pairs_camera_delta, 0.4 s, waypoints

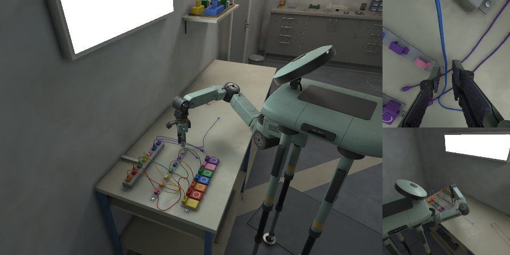R -49 83 1453, 1 82 58, -22 -56 80, 21. Base. Camera 1810, -1 -82 -57

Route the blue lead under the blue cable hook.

position x=+0 y=-1 z=+0 rotation rx=+0.1 ry=+0.1 rz=+0.0 grip=-21
